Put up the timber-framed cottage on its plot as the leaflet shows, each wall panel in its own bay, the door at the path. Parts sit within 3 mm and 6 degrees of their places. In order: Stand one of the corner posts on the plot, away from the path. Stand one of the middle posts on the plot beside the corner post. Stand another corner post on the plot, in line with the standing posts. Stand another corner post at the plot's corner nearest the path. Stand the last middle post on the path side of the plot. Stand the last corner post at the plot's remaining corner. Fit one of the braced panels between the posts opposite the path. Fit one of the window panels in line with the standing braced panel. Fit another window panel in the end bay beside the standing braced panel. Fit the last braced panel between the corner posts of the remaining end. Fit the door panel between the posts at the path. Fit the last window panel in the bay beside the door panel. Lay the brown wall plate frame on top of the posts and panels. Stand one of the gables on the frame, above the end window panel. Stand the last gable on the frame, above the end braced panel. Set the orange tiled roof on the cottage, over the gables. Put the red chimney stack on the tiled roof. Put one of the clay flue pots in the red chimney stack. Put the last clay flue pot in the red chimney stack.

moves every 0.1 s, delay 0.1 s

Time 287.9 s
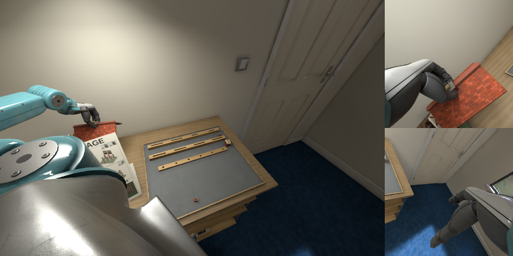C542 R600577263500600500568500573096t515488623i521606624m504606625e617554185 L379601370500600500516500401017t515470625i522438625m504438626e379542275 E543541

L447494489500497501500
L447495487500496501500t500484495m501506497
L448497487500495500500
L449498486500493500500
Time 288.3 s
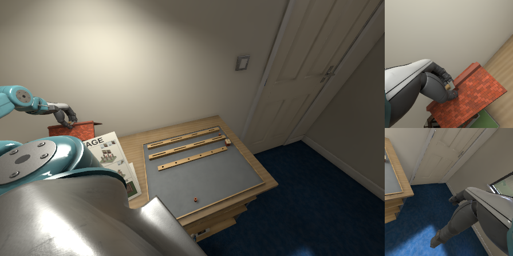C542 R600577263500600500568500573096t515488623i521606624m504606625e617554185 L356598365500600500520500402017t515470624i522438625m504438626e379543273 E543541

L450501486500492501500
L451505485500491501500
L462510488500493501500
L480515494500496501500
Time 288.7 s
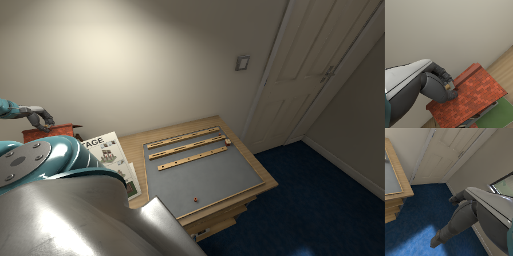C542 R600577263500600500568500573096t515488623i521606624m504606625e617554185 L334598359501600500531500405017t515470624i522438625m505437626e379546277 E543541

L494514499
hold
hold
hold
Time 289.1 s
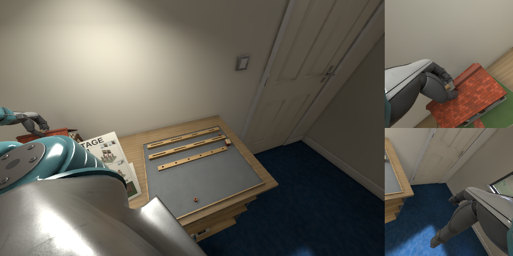C542 R600577263500600500568500573096t515488623i521606624m504606625e617554185 L329603358500600500534500406017t515470624i522438625m505437625e380549279 E543541

L500500500
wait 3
L501501500500499500500
L502504500500498500500
L501507500500498501500
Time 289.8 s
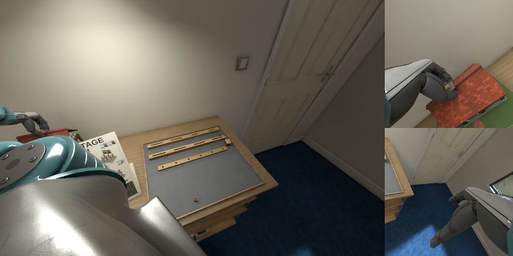C542 R600577263500600500568500573096t515488623i521606624m504606625e617554185 L329604358500600500535500406017t515470624i522438625m505437625e380549279 E543541

L500509500
L500509500t502484495
L500509500
L500505500
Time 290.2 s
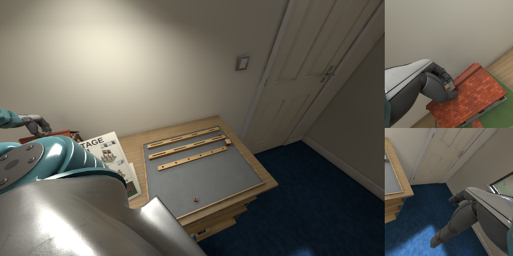C542 R600577263500600500568500573096t515488623i521606624m504606625e617554185 L329607358499600500536501407017t515470624i522438625m505437625e380551278 E543541

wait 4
L500501500t501492498i499505499m500504499
Lt500501500i500501500m500501500
Li500499500m500499500
Lt500501500i500498500m500498500
Lt500501500i500497500m500497500
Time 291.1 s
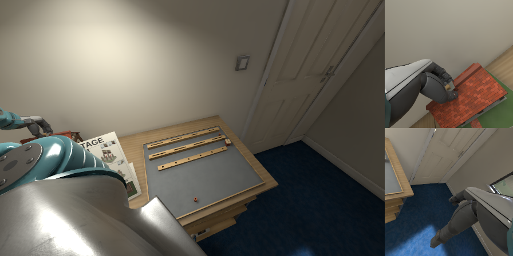C542 R600577263500600500568500573096t515488623i521606624m504606625e617554185 L329608358499600500536501407020t515472625i522437626m505437626e380552279 E543541

Lt500502500i500497500m500497500
Lt500509500i500492500m500492500
Lt500509500i500491500m500491500
hold
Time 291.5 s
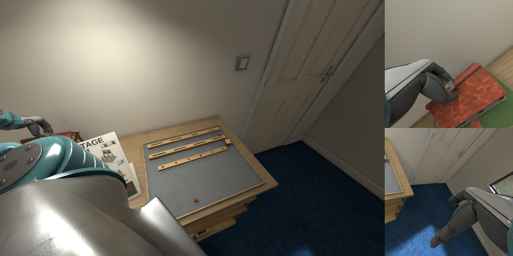C542 R600577263500600500568500573096t515488623i521606624m504606625e617554185 L329609358499600500536501407026t515474625i522433626m505433626e380552279 E543541

Lm499497500
hold
hold
L500496500
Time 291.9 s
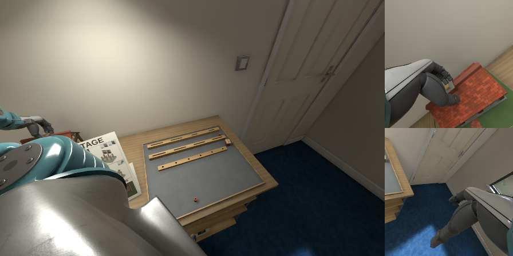C542 R600577263500600500568500573096t515488623i521606624m504606625e617554185 L329609358499600500536501407040t515481625i522426626m504426626e380552279 E543541

L500489500
L500481500
L500474500
L510476504500501500500
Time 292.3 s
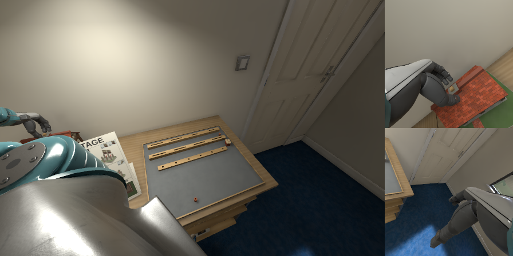C542 R600577263500600500568500573096t515488623i521606624m504606625e617554185 L329603358499600500536501407040t515481625i522426626m504426626e380550278 E543541

L527485512499504500500
L542495518499507500500
L550500520500509500500
L552503520500510500500
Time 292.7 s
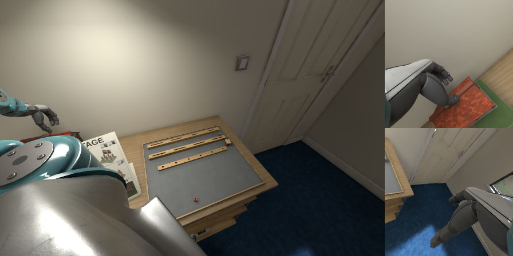C542 R600577263500600500568500573096t515488623i521606624m504606625e617554185 L342597363499600499530500404040t515481625i522426626m504426626e379545276 E543541

L553505519499510500500
L554506518499511500500
L554506517500511500500
L554506516500511500500
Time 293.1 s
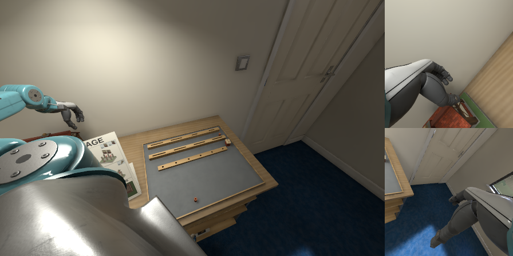C542 R600577263500600500568500573096t515488623i521606624m504606625e617554185 L365600371498600499514499401040t515481625i522426626m504426626e379542277 E543541

L554507514500512501500
L555508513500512501500
L555507513500512500500e503502518
L555507512500513500500e504504520
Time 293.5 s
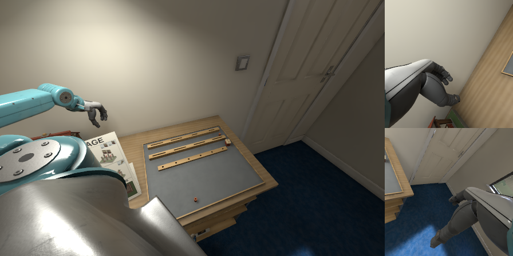C542 R600577263500600500568500573096t515488623i521606624m504606625e617554185 L388603377496600499497499400040t515481625i522426626m504426626e380541282 E543541

L555508510500513500500e505502522
L555508509500513500500e506501523
L556508509500513501500e508501526
L556509508500514501500e510502528
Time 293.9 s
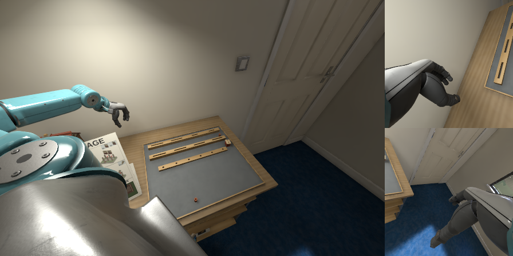C542 R600578263500600500568500573096t515488623i521606624m504606625e617554185 L412607382495600500478499402040t515481625i522426626m504426626e382543291 E543541

L556509507500514501500e511502527
L555508506500514500500
L555509504500514500500
L556508504501514500500
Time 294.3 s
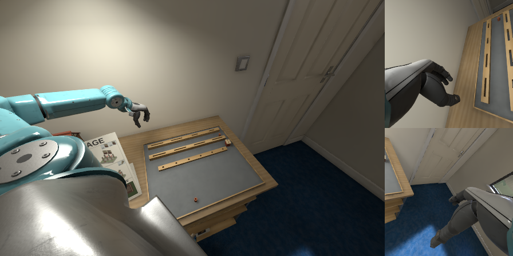C542 R600578263500600500568500573096t515488623i521606624m504606625e617554185 L436610385494600501459498409040t515481625i522426626m504426626e387543303 E543541

L556509503501514501500
L555509503501514501500
L555509502500514500500
L555509501501514500500
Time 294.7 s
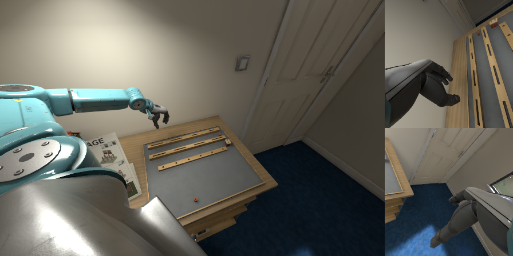C542 R600578263500600500568500573096t515488623i521606624m504606625e617554185 L460614386493600504441499420040t515481625i522426626m504426626e396543317 E543541

L556509501501514500500
L556510500501513500500
L556510499501513500500
L555510499501514500500e538502524
